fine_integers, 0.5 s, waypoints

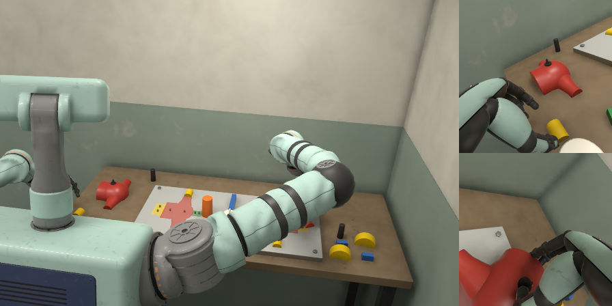R 589 -458 104, -2 4 -100, 46 -89 -4, 47, tips 14 10 94, 21 70 109, 2 69 106. L 519 232 50, -1 -44 -90, -100 5 -1, 29, tips 13 -11 105, 13 -68 105, 5 -36 63. Base. Camera -466 -357 760, 89 11 -45, 14 -99 4
58907,-45780,10362,-30091,-7307,73,4732,1439,968,9369,2059,6978,10861,246,6940,10638,51908,23226,5009,19197,-20186,4484,2918,1292,-1051,10459,1304,-6811,10513,528,-3647,6291,0,0,0

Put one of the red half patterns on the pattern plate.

57577,-42317,9418,-30683,-1848,1,3291,1324,1568,9102,1980,5992,10878,278,5718,10373,51856,23482,4312,19067,-20045,4558,2957,1301,-1019,10461,1317,-6835,10524,520,-3668,6212,-9,12,2
